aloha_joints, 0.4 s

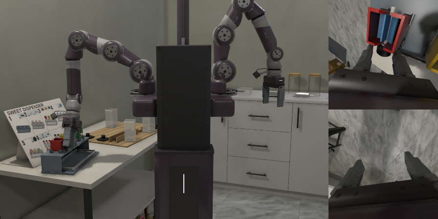R joints 92 -1 19 136 0 27 -25, 52 -416 299, 0 0 -100, 92 40 0, 94. L joints 88 54 5 120 -92 27 -94, -32 522 122, -45 4 -89, 88 -13 -45, 46. Torso joints 785. Base. Camera -1650 35 592, 98 3 -19, 3 -100 -1
[1.541, 0.948, 0.091, 2.086, -1.609, 0.472, -1.647, 0.49, 1.600, -0.025, 0.325, 2.375, -0.004, 0.468, -0.436, 1.00, 0.785, 0.000, 0.000, 0.000]

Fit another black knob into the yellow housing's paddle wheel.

[1.517, 0.901, 0.074, 2.130, -1.546, 0.473, -1.692, 0.49, 1.600, -0.025, 0.325, 2.375, -0.004, 0.468, -0.436, 1.00, 0.785, 0.000, 0.000, 0.000]
